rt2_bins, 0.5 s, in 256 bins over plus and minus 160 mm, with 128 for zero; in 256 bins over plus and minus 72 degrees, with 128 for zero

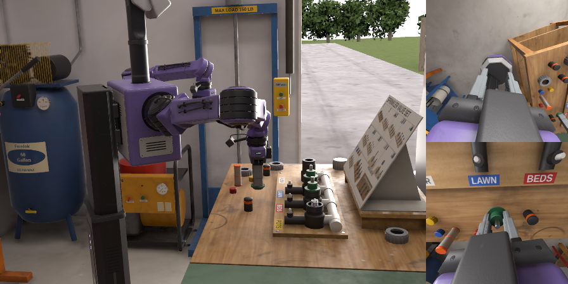R 360 -245 62, 0 0 -100, -37 -93 -1, 29. L 390 310 186, 0 0 -100, 50 -87 0, 41. Base. Camera -308 -1578 553, 35 91 -23, 93 -37 -4

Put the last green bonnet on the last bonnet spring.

0 138 45 156 129 128 122 255 128 128 128 128 128 128 143 128 128 128
